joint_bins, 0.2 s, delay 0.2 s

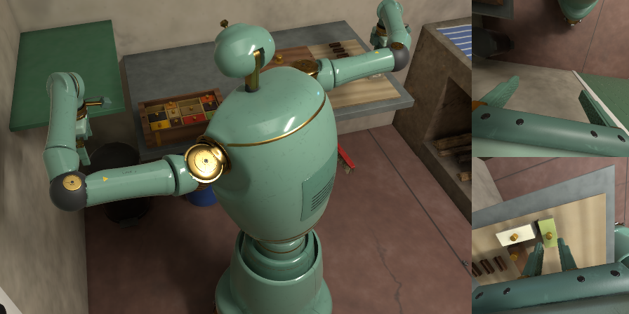R joints 100 130 -86 75 130 -112 -70, 75 -748 97, 1 1 -100, -78 63 0, 27. L joints 138 68 -100 110 -120 133 -135, 454 348 229, 0 0 -100, -76 65 0, 110. Torso joints 202. Base. Camera -466 773 1124, 45 -53 -72, -77 -63 -2

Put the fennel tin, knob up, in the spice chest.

128 128 128 129 128 128 128 62 128 128 128 128 128 128 128 255 128 128 128 128
